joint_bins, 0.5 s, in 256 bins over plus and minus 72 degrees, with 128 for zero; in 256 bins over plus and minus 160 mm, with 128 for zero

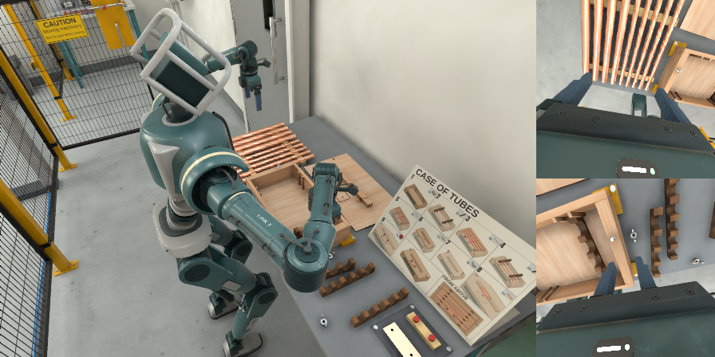R joints 79 78 -84 132 85 -88 56, 326 -298 150, 0 0 -100, -5 -100 0, 34. L joints 89 68 -64 121 -78 112 -126, 360 298 299, 1 3 -100, -2 -100 -3, 110. Torso joints 391. Base. Camera -55 -860 941, 27 70 -66, 90 -42 -8

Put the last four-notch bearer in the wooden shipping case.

113 144 120 116 117 149 106 78 128 128 128 128 128 128 128 255 128 128 128 128
